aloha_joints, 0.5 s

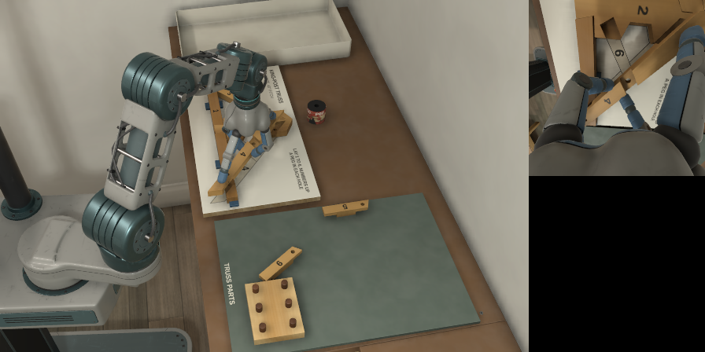R joints 12 -66 25 97 -6 54 91, 450 319 71, -2 8 -100, 85 -53 -6, 20, tips 0 -20 156, 117 0 144, 0 19 157, -116 0 144. Torso joints 583. Base. Camera 472 -750 1115, 1 68 -73, 100 -3 -2
[0.203, -1.144, 0.443, 1.700, -0.104, 0.943, 1.583, 0.12, 0.000, -0.020, 0.156, 0.117, 0.000, 0.144, 0.000, 0.019, 0.157, -0.116, 0.000, 0.144, 0.583, 0.000, 0.000, 0.000]

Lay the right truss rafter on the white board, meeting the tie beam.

[0.205, -1.146, 0.449, 1.706, -0.103, 0.931, 1.579, 0.03, 0.000, -0.003, 0.147, 0.110, 0.000, 0.149, 0.000, -0.011, 0.138, -0.110, 0.000, 0.149, 0.583, 0.000, 0.000, 0.000]
